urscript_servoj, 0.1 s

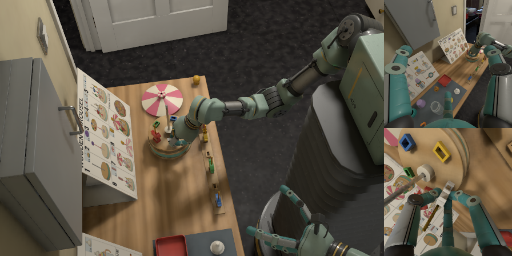R joints 28 6 -12 88 35 -113 -54, 594 -230 102, 40 -15 -90, -13 97 -22, 11, tips 0 -23 150, 8 4 146, -7 4 146. L joints 10 40 27 138 -118 89 -105, 424 251 451, 67 -70 -25, -61 -71 34, 142, tips 0 82 147, 71 -41 147, -71 -41 147. Torso joints 453. Base. Camera 649 609 1406, -8 -56 -82, -99 17 -2
servoj([0.4834, 0.1009, -0.2028, 1.5415, 0.6089, -1.9686, -0.9343]) # right
rq_move(236) # right
set_thumb([0.000, -0.023, 0.150]) # right
set_index([0.008, 0.004, 0.146]) # right
set_middle([-0.007, 0.004, 0.146]) # right
servoj([0.1805, 0.7062, 0.4688, 2.4079, -2.0606, 1.5461, -1.8241]) # left
rq_move(0) # left
set_thumb([0.000, 0.082, 0.147]) # left
set_index([0.071, -0.041, 0.147]) # left
set_middle([-0.071, -0.041, 0.147]) # left
set_torso([0.453])
set_base([0.000, 0.000, 0.0000])

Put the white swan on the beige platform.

servoj([0.4832, 0.1015, -0.2030, 1.5420, 0.6096, -1.9688, -0.9352]) # right
rq_move(222) # right
set_thumb([0.000, -0.027, 0.149]) # right
set_index([0.012, 0.005, 0.147]) # right
set_middle([-0.011, 0.006, 0.146]) # right
